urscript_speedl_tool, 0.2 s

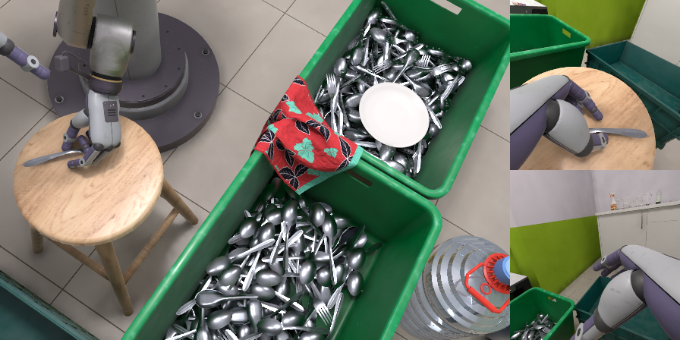R -258 598 356, 61 67 -43, -37 -24 -90, 106, tips 16 -12 136, 28 115 137, 6 116 138, -18 116 134. L -252 902 415, -62 74 -26, -53 -14 84, 5, tips 17 -31 137, 24 -69 138, 6 -36 99, -11 -31 88. Camera 1363, 12 91 40, 99 -13 0

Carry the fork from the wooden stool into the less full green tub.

speedl(in_tool([0.000, 0.000, 0.000, 0.00, 0.00, 0.00]), a=5) # right
rq_move(0) # right
set_thumb([0.000, 0.000, 0.000]) # right
set_index([0.000, 0.000, 0.000]) # right
set_middle([0.000, 0.000, 0.000]) # right
set_ring([0.000, 0.000, 0.000]) # right
speedl(in_tool([0.013, 0.003, -0.015, 0.00, 0.00, 0.00]), a=5) # left
rq_move(255) # left
set_thumb([0.000, -0.006, 0.000]) # left
set_index([0.000, 0.016, -0.001]) # left
set_middle([0.000, 0.000, 0.000]) # left
set_ring([0.000, 0.000, 0.000]) # left
